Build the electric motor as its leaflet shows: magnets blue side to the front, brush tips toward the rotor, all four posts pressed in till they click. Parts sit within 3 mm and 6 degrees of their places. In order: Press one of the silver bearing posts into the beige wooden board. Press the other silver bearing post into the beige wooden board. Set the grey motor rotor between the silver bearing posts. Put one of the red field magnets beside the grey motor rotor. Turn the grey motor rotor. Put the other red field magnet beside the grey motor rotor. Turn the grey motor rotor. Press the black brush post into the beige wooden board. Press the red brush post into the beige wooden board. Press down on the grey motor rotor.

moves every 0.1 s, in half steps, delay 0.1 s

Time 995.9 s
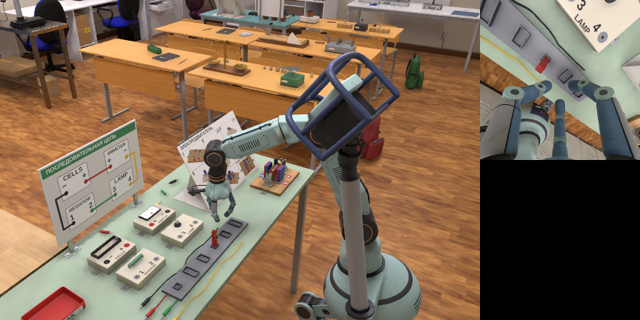C530 R481733546501600500527499596031t500477647i521512647m479512646e562643544

R486518465499500502500
R491512478
hold
hold
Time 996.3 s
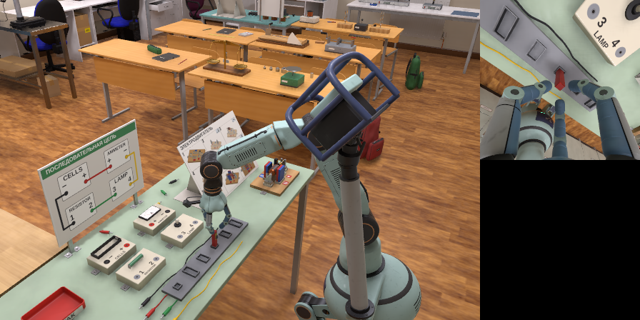C530 R478736539501600500527499596031t500477647i521512647m479512646e560644543

hold
R500500500
hold
R499506502502502501500
R500514504502504501500
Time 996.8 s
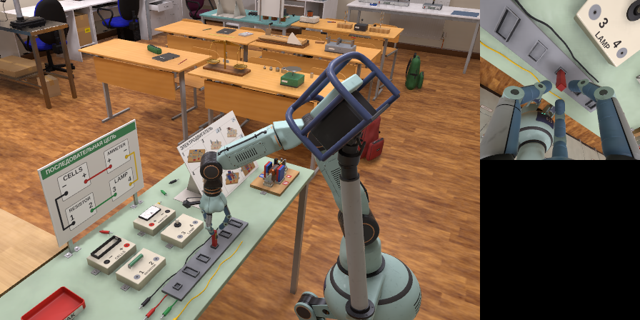C530 R478736539500600500527500596031t500477647i521512647m479512646e560644543

R499522502
R499526502t500505500i495497500m504498500
R499522502
R500514500t500505500i495497500
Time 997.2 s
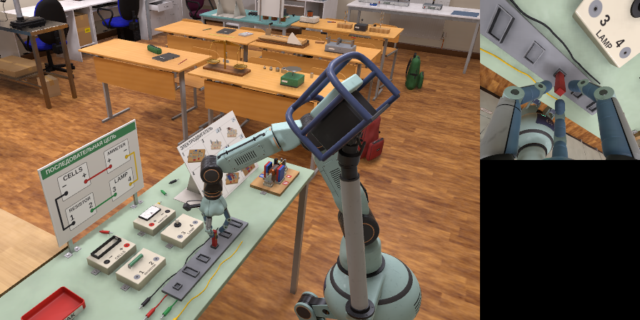C530 R478741539500600501529499596030t500478647i520512647m480511646e558644543

R500506500t500504500i496498500m504498500
R500502500t500501500i499499500m501500500
Rt500506497i493496496m506496497
Rt500505500i495497500m504498500
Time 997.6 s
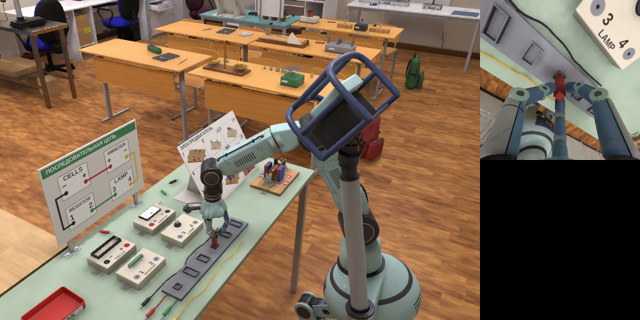C530 R478742540500600501529499596019t500483647i515509647m484509646e558645543

hold
Rt500503498i495497497m506497497
Rt500511493i484491489m516490490
R500502500t500518488i476486481m524486482
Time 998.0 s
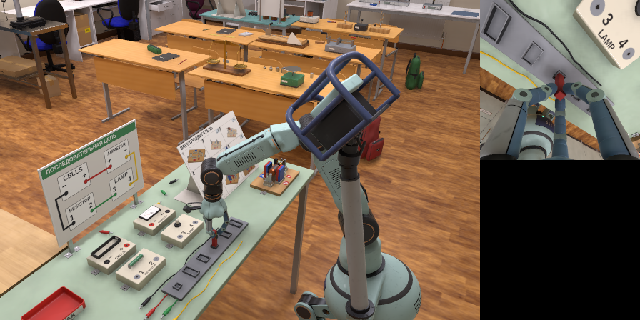C530 R478742540500600501529499596013t500486647i512507647m486508647e558645543

Ri477488483
Ri478488484
hold
hold
R500492500
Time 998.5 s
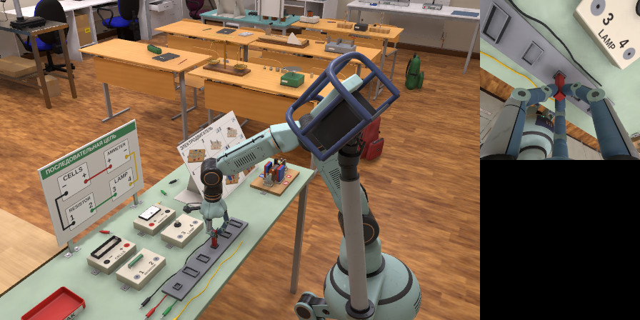C530 R478743540500600501529499596010t500487645i510506645m487508645e558645543

R500480500
R500462500
R501444503500498500500
R510430512500486500500
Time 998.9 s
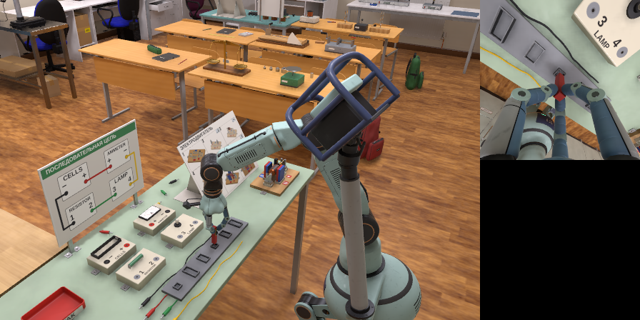C530 R478737540500600501529499596010t500487645i510506645m487508645e559644543

R522424527500472500500
R535434543502458501500
R543452555504448501500
R549464563504444500500
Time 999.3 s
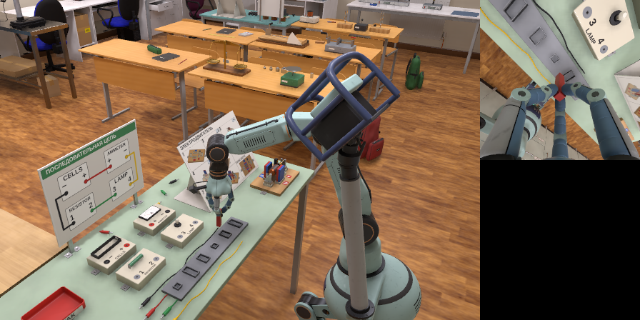C530 R484722547498600502505498600010t500487645i510506645m487508645e568640544

R549472568503446497500
R550480572503446497500
R553486576503446497500i478489485m522486484
R553488574504448495500
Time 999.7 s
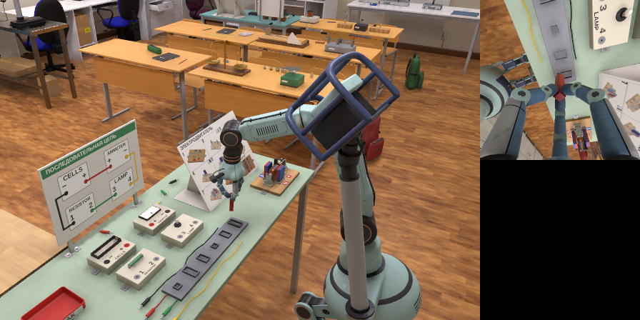C530 R495716562498600503464496593010t500487645i510506645m487508645e579637544

R553490574504448495500
R553492576504448495500
R554494578505450493500
R552494577505450493500
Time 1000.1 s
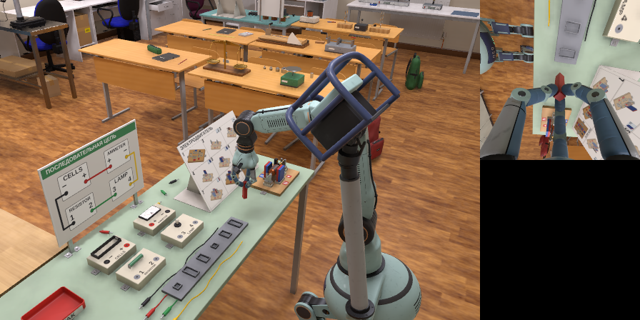C530 R506714578499600505431495573010t500487645i510506645m487507645e586635543

R552496577503450493500
R555496576504452491500
R554496578504452491500
R554498578503452493500
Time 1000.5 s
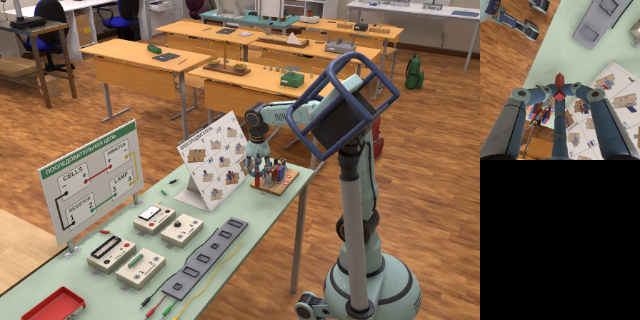C530 R518713595502600508410498543010t500487645i510506645m487507645e588634542

R555498581501452492500
R555498581502452490500
R552500582501452492500
R554500584501452492500
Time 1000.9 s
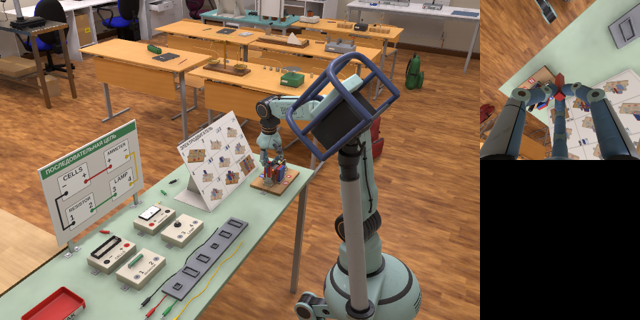C530 R530713613504599509400503508010t500487645i510506645m487507645e586635543

R555502585501452492500
R553504586498452493500
R551506586498450493500
R551510586500450496500i478490485m523485483
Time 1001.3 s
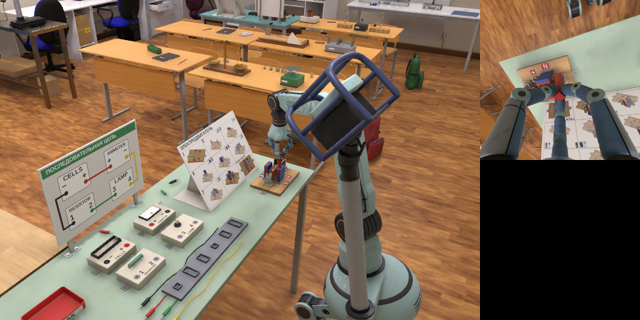C530 R542713631505599510404508472010t500487645i510506645m487507645e582636549

R550514583500448496500
R541522578497446497500
R533530572494446498500
R520540561492446499500
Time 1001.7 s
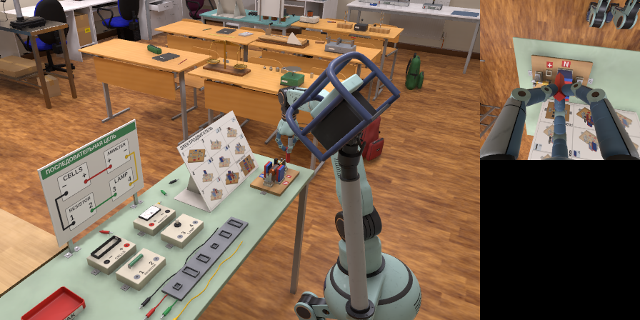C530 R552717648504600509423509437010t500487645i510506645m487507645e579640560

R509548550491444501500
R497552537490448503500
R491550531492454503500
R486544525494462504500
